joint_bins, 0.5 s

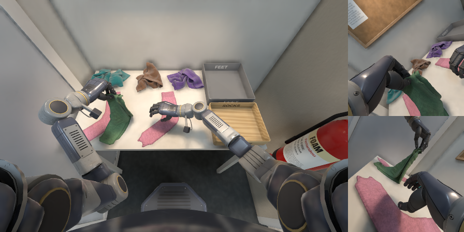R joints 21 32 -64 59 107 -45 -91, 494 89 865, 12 56 -82, 17 80 57, 50, tips 15 14 125, 21 79 126, 4 79 125, -13 80 122, -27 82 110. L joints 8 14 24 110 43 -77 -46, 515 271 1031, 44 -16 -88, -83 30 -47, 1, tips 14 -36 125, 19 -52 126, 3 -52 127, -13 -47 122, -28 -49 109. Torso joints 662. Base. Head 0 58. Camera 102 1 1509, 53 0 -85, 0 -100 0

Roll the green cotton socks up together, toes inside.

128 128 128 128 128 128 128 133 128 128 128 128 128 128 128 128 128 128 128 128 128 128 128 114 130 120 107 102 165 144 0 128 128 128 128 128 128 128 128 128 128 128 128 128 128 128 128 128 128 128 128 128
